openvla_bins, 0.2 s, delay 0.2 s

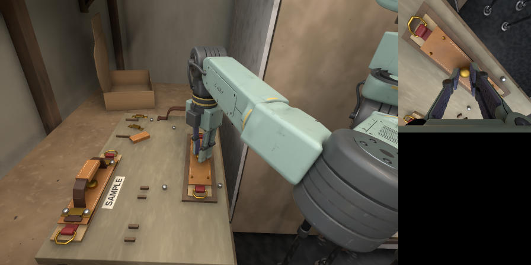R 5 53 616, -6 84 53, 70 42 -58, 22. Base. Camera 436, 6 -84 -53

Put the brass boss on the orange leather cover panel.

128 128 128 128 128 128 79 128 128 128
